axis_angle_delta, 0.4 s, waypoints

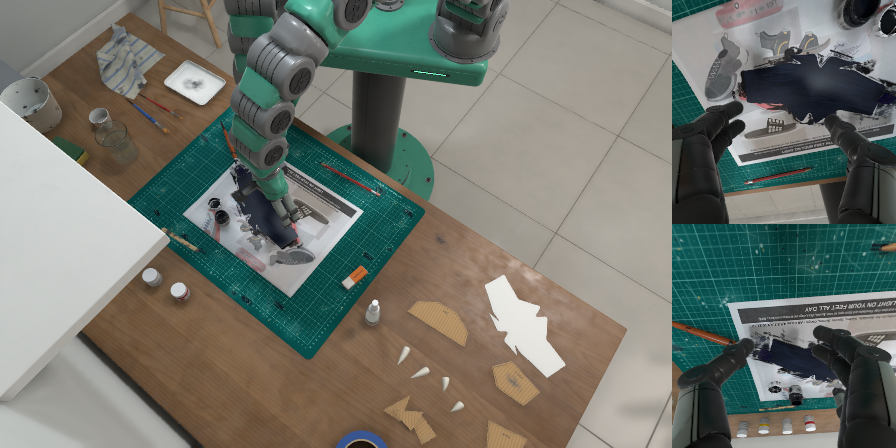R 455 -229 63, 17 -5 -98, 44 90 3, 65, tips 0 -42 146, 12 40 147, -12 40 147. L 602 -160 83, 0 2 -100, -70 -72 -1, 90, tips 0 54 146, 12 -52 147, -12 -52 147. Camera 1071 79 1039, -42 -9 -90, -18 98 -1

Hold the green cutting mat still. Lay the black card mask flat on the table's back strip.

right position: -0.3 0.3 -0.5; rotation: 0.49 -0.38 -0.79 0.5; gripper: 7.0; thumb: 0.0 -0.1 -0.1; index: 0.0 0.3 0.0; middle: 0.0 0.3 0.0
left position: -0.1 -2.3 -2.4; rotation: -0.18 -0.14 -0.97 3.5; gripper: 9.0; thumb: 0.0 0.0 0.0; index: 0.0 0.0 0.0; middle: 0.0 0.0 0.0
